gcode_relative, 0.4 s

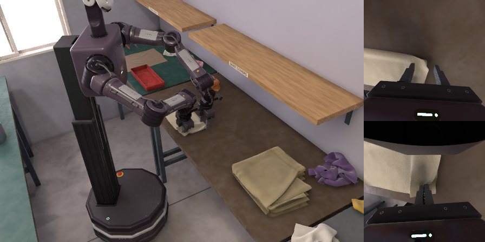R 415 -16 21, -9 31 -95, 56 -77 -31, 2. L 525 19 37, -9 9 -99, 49 -86 -13, 50. Base. Camera 551 -1492 1176, -8 80 -59, 100 5 -7

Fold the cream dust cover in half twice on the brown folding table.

T1 G91 G1 X-0.4 Y0.9 Z-4.7 A0.0 B0.0 C0.0 S4.5
T2 G91 G1 X-0.1 Y0.7 Z12.1 A-1.7 B-0.9 C0.1 S50.4
